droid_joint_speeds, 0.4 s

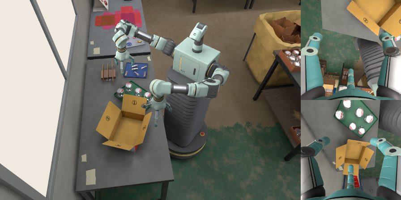R joints 133 60 -105 105 -114 136 80, 403 -351 1255, 0 0 -100, -8 100 1, 108, tips 0 -65 146, 53 30 147, -53 30 147. L joints 119 13 -103 66 -103 119 -80, 561 77 1239, 0 0 -100, 0 -100 0, 142, tips 0 82 147, 71 -41 147, -71 -41 147. Torso joints 439. Base. Camera 1182 535 2345, -48 -40 -78, -63 77 -1

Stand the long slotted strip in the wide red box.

[0.04, 0.46, -0.21, 0.21, -0.22, -0.05, -0.52, 0.46, 0.000, 0.027, 0.000, -0.031, -0.018, 0.000, 0.031, -0.018, -0.001, 0.00, 0.00, 0.00, 0.00, 0.00, 0.00, 0.00, 0.00, 0.000, 0.000, 0.000, 0.000, 0.000, 0.000, 0.000, 0.000, 0.000, 0.000, 0.000, 0.000, 0.000]
